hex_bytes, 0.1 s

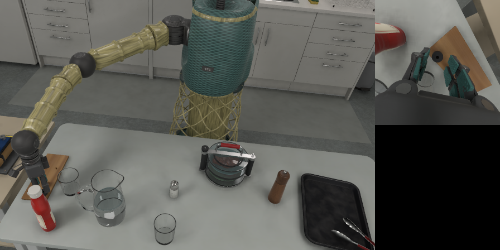R -504 1004 767, 0 100 0, -49 0 87, 45. Base. Camera 1071, 5 65 76, 100 -7 0

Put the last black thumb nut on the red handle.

8047F98687F78097F799D800800800
